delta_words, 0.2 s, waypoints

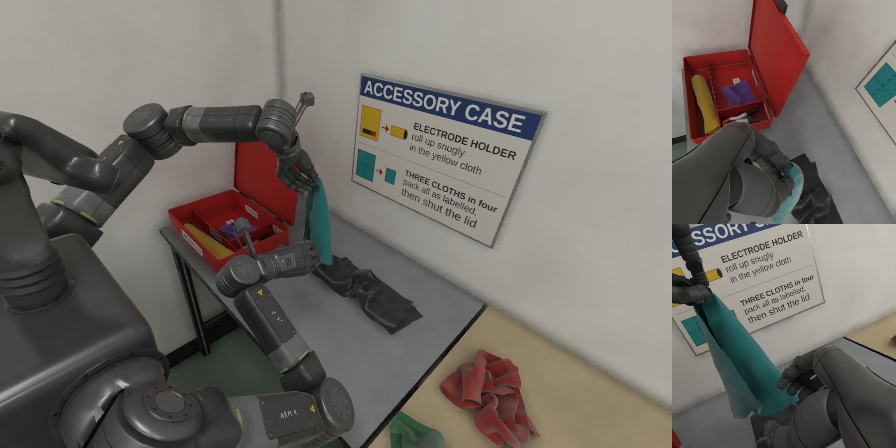R -72 528 674, 2 51 86, 98 -18 9, 38, tips 15 22 124, 21 74 125, 4 75 125, -13 76 122, -28 78 109. L -34 368 757, 65 74 16, 59 -36 -72, 0, tips 15 -46 121, 21 -56 125, 4 -53 123, -12 -50 121, -28 -52 109. Base. Camera 1559, 3 55 83, 100 -5 0

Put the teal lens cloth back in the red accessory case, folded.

R right 4 down 6 away 14 cw 1 tipleft 2 open 2t500497500i500499500r500500500l500500500 L right 0t503489495i500510496m500500500r500500500l500500500 B500500500
